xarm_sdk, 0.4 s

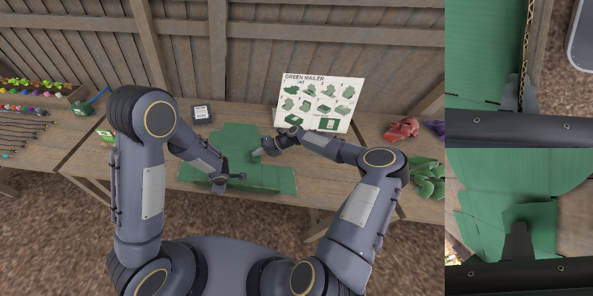R 587 -82 33, 0 70 -71, -1 -71 -70, 0. L 392 64 20, 21 0 -98, -98 0 -21, 3. Base. Head 8 50. Camera 49 10 701, 63 9 -77, 14 -99 0
right.set_servo_cartesian([587.0, -81.9, 33.2, -135.3, 0.1, -0.3])
right.set_gripper_position(0)
left.set_servo_cartesian([392.2, 63.7, 20.5, -167.8, -0.1, -90.0])
left.set_gripper_position(19)
base.move(0.0, 0.0, 0.0)
head.move(7.9, 50.0)

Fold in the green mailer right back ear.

right.set_servo_cartesian([587.0, -76.2, 20.7, -135.2, 0.0, -0.4])
left.set_servo_cartesian([391.7, 63.9, 18.1, -168.2, 0.0, -90.4])
left.set_gripper_position(1)
head.move(7.8, 50.0)
